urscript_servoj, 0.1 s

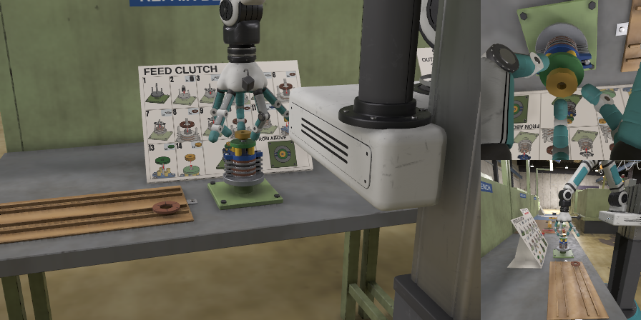R joints -26 28 113 0 38 -4, 497 209 149, 0 0 -100, 87 50 0, 51, tips 0 -34 146, 113 -36 129, 20 27 146, -20 27 147, -113 -36 129. Torso joints 755. Base. Camera -495 430 406, 93 -20 -30, -22 -98 -1
servoj([-0.4453, 0.4934, 1.9800, -0.0067, 0.6670, -0.0712])
rq_move(173)
set_thumb([0.000, -0.034, 0.146])
set_index([0.113, -0.036, 0.129])
set_middle([0.020, 0.027, 0.146])
set_ring([-0.020, 0.027, 0.147])
set_little([-0.113, -0.036, 0.129])
set_torso([0.755])
set_base([0.000, 0.000, 0.0000])

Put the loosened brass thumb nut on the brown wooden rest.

servoj([-0.4430, 0.4932, 1.9805, -0.0001, 0.6661, -0.0849])
rq_move(175)
set_thumb([0.000, -0.032, 0.146])
set_middle([0.019, 0.026, 0.146])
set_ring([-0.019, 0.026, 0.147])
set_little([-0.113, -0.037, 0.129])
